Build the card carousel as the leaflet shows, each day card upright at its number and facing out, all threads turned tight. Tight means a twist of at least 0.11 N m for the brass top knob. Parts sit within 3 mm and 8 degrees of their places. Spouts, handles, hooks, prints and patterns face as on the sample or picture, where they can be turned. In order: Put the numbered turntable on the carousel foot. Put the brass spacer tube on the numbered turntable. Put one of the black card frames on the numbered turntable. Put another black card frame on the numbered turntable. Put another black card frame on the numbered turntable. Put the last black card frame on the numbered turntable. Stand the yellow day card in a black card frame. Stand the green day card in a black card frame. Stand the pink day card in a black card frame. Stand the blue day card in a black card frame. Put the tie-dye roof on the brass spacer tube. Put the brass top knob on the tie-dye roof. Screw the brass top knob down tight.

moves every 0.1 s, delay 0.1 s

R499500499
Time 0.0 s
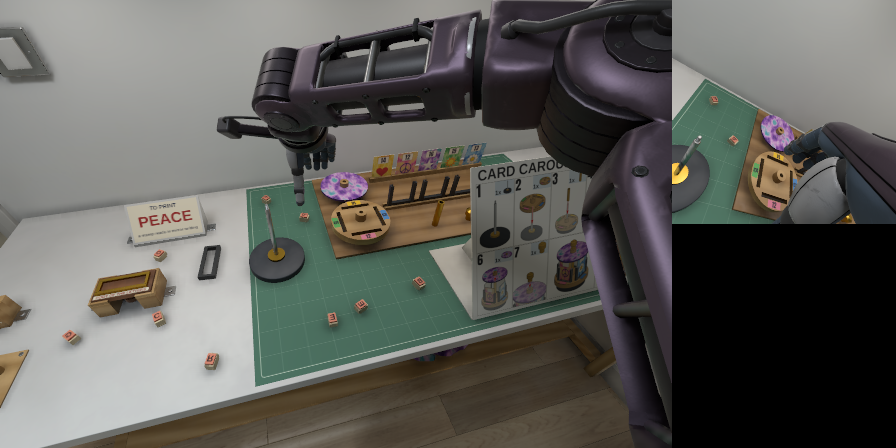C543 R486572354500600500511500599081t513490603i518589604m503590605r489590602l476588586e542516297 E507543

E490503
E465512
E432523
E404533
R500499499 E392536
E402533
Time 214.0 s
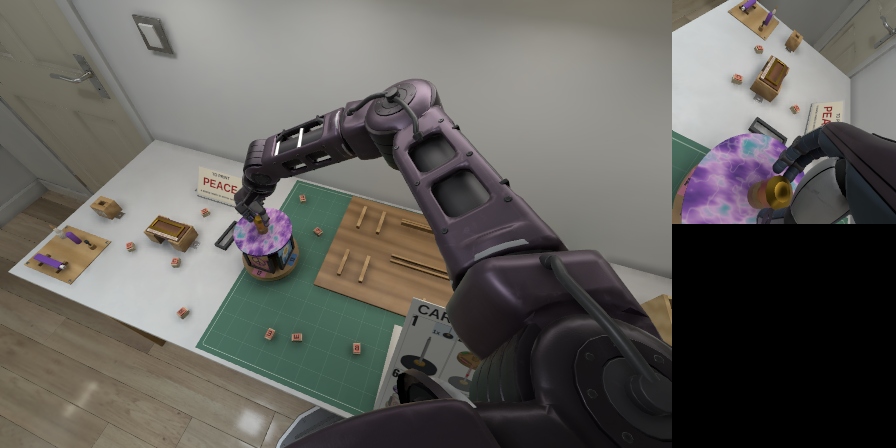C554 R453640355519598490414521547032t512517605i520562606m505561605r492534553l482533547e521560330 E474554

R500500497500449500500l500500501
R500500497500447500500r500500501l500500501
R500500497500451500500l500500501
R500500497500458500500l500500501
R500499497500472500500
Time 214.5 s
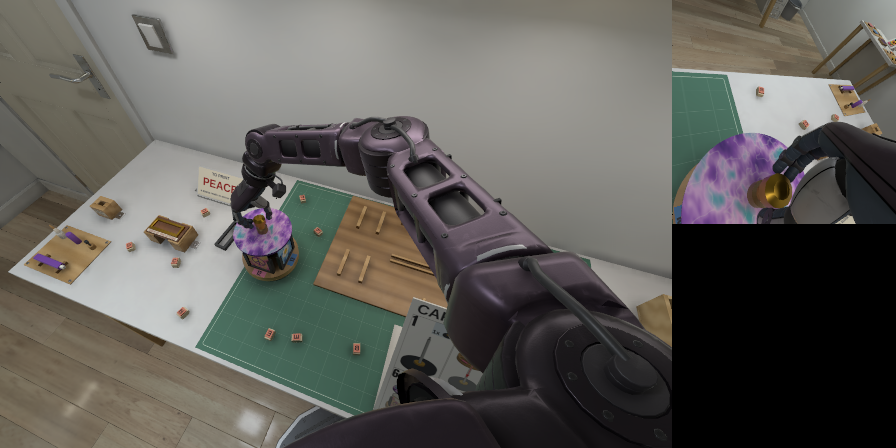C554 R454640355520598507408521467032t512517605i520562606m505561605r492533555l482533549e517570327 E474554

R500499498500486500500l501500501
hold
hold
hold
hold
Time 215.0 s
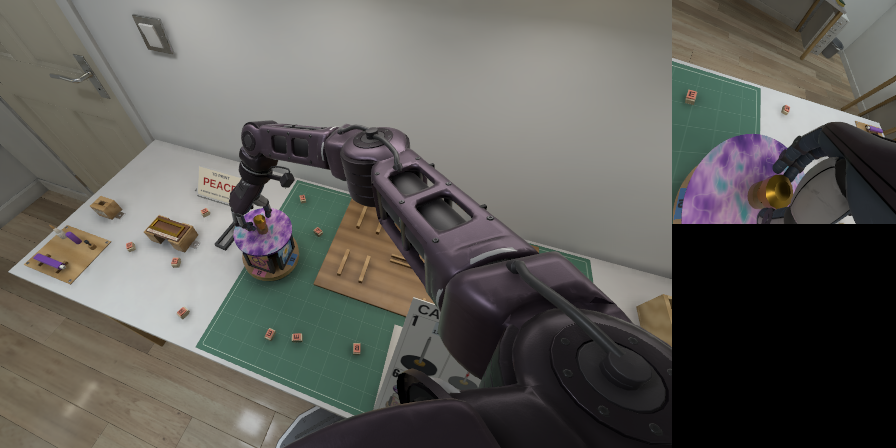C554 R454640355518598511419521445032t512517605i520562606m505561605r492533555l483533550e512572326 E474554

R499500498501503500500t500506500i500494500m500494500
R499500498501506500500e505496503
R500500499500516500500t500506500i500494500m500494500
R500499500500527500500t501505499i500498499m500499499
R499499500500540500500t502510497i499496498m500496498r500501498l500500499
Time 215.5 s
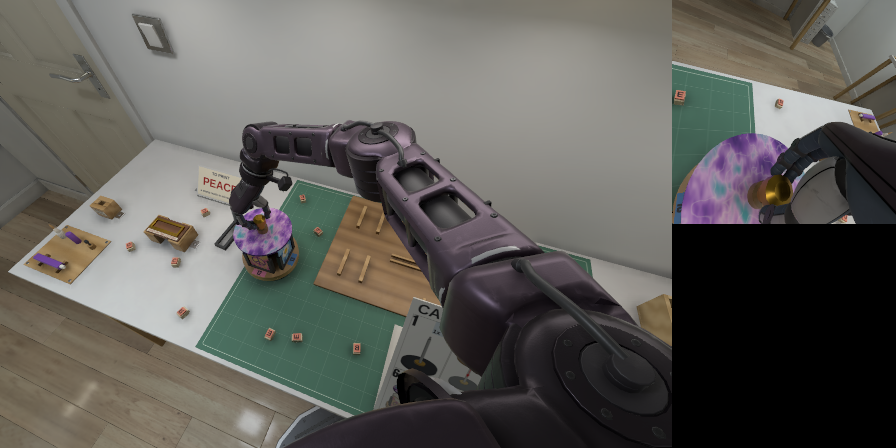C554 R454640355519598509412521457025t512520605i520557606m506557606r492533555l483533550e514570327 E474554

R499499501501549500500t503515496i499494498m499493497r500500497l500500498e519481508
R499499500501552500500i499493498
R499498500500552500500t502515496i499492498m499492497r500500498l500500498
R499499500500551501500t501515496r500500498l501500498
R499498500500550501500r500500498e497488501
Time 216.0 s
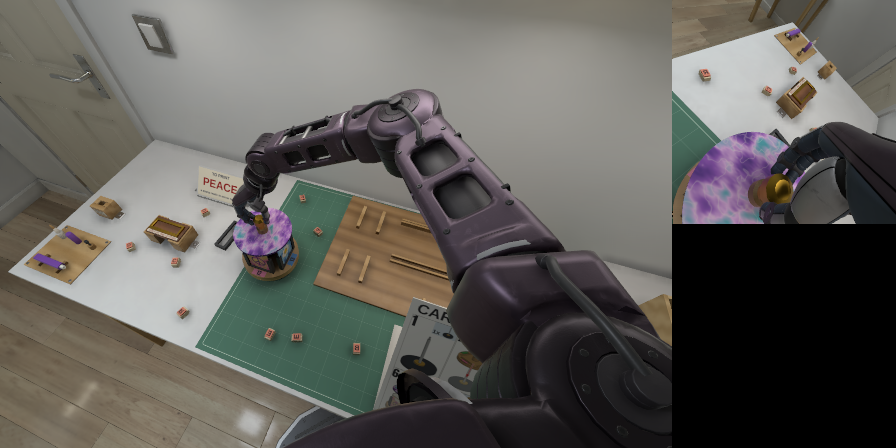C554 R454640355521598493408522534022t513522604i520557605m505557605r492534552l482533547e521562330 E474554

R499498500500552500500r500500498l500500498
R499498501500554500500
R500498501501556500500r500500498l500500498
R500498500501556500500e480503496
R500498500501556500500
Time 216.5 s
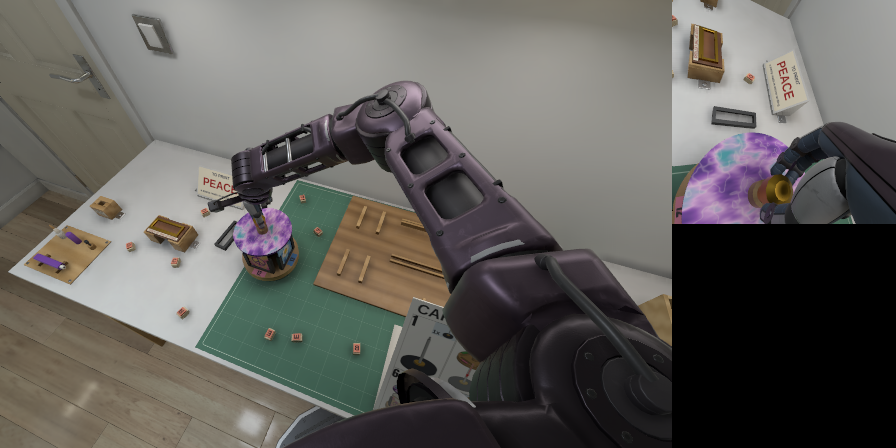C554 R453640355507598480467521592022t512522605i520556605m505557605r492533550l482533545e517559329 E474554

R501498500500556500500r499501499l500501499e473502493
R501498500500551500500
R500497500500543500500
R500497499500529499500
R500498499500514499500m501493498r500501499l500501499
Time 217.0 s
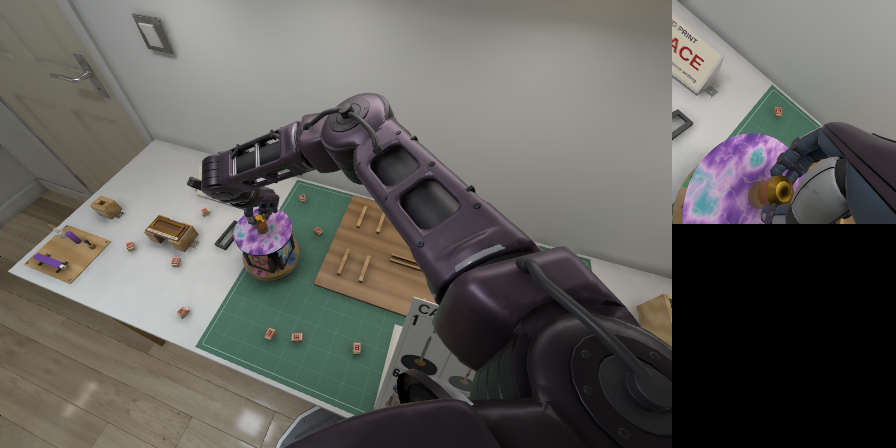C554 R454640356490598482546521587022t511522605i520555605m504557605r491534548l482534544e507561326 E474554

hold
hold
R500498500500498500500t503511497i499496499m500495498
R499498500499494500500t501503500i500499500m500498500
R499498500499485500500t500499500i500501500m500501500e506494503
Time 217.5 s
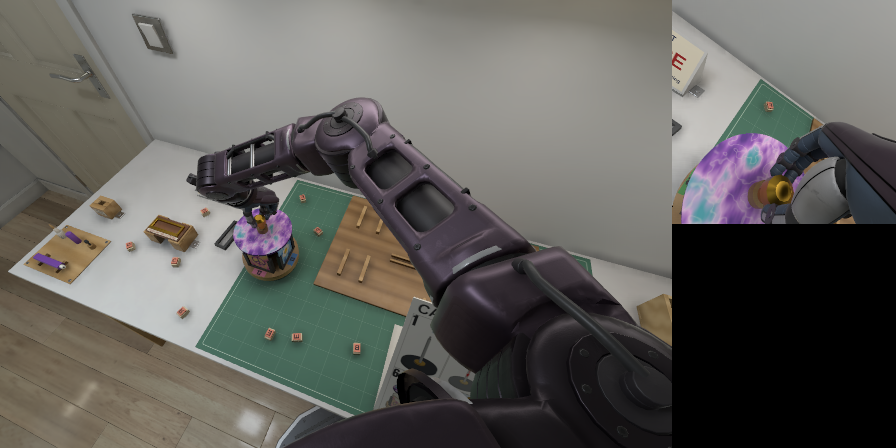C554 R454640356490598483550520584023t511521605i520556605m505557605r491535547l482535543e505562326 E474554

R498498499499474501500t500497500i500503500m500504500
R498499499500461500500t500497500i500504500m500504500
R499500498500452500500e523491507
R499500498500448500500r500500501l500500501
R499500497499448500500i500501500r500499503
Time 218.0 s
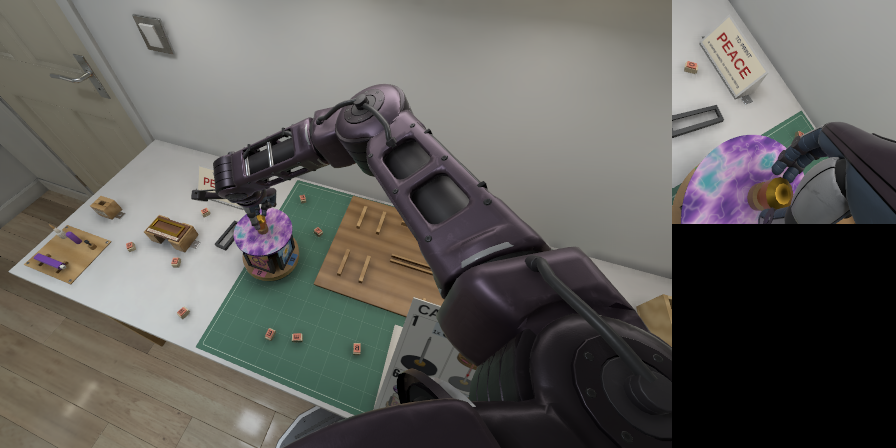C554 R453640356502598480496520598031t511517605i521560605m505561606r491535547l482535543e511560328 E474554

R498500497499447500500t501500500l500498504e520497504
R498500497499446500500r500498503l500499503
R499499498500447500500i499501500r500500504l501499505
R499500497500448500500r500500504
R500499497500449501500t501501499l501499502
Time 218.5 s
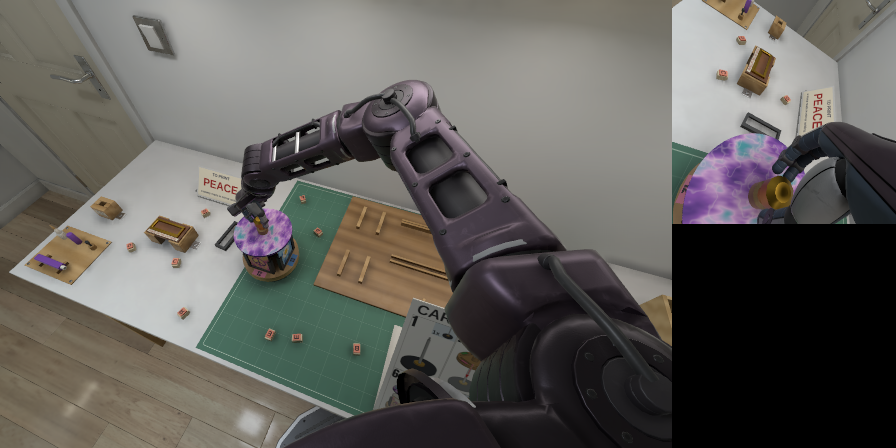C554 R453641355518598487422522558032t512517605i520561605m505561606r492534553l482533548e519559330 E474554

R500500497500448500500r500500502l500500501
R500500498500448500500t501500500l500500501
R500500497500447500500
R500500496500453501500
R500500496500461501500
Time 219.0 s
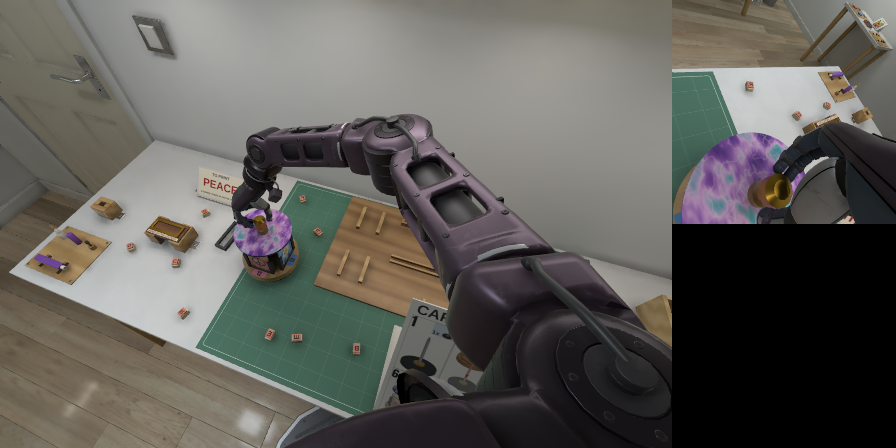C554 R453641355521598504405521478031t513517605i520561605m505561606r492534555l482533550e519569328 E474554

R500499498500475500500
hold
R500499499
hold
hold
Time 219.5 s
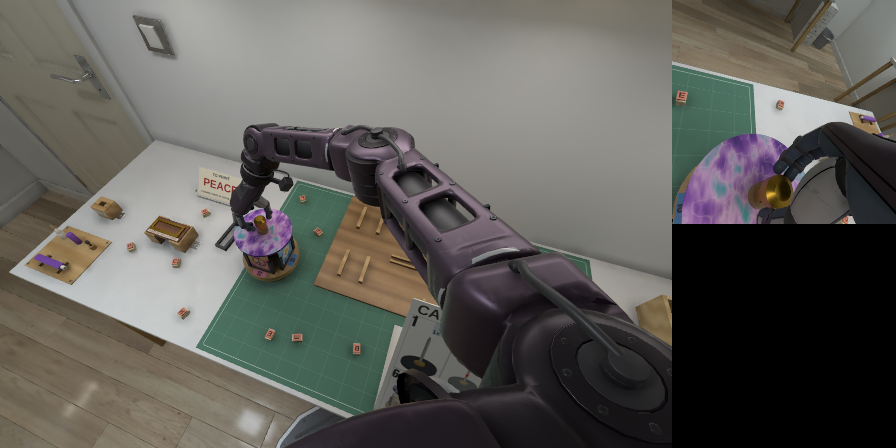C554 R454641355518598510415521451031t513517605i520561605m505561606r492534555l482533550e514572326 E474554

R499499499501502500500t500506500i500496500m500494500
R499499499501506500500
R499499499500517500500i500496500m500494500e511493505
R499500499500529500500t500502499m500498499
R499500500500542500500t501508498m500496498
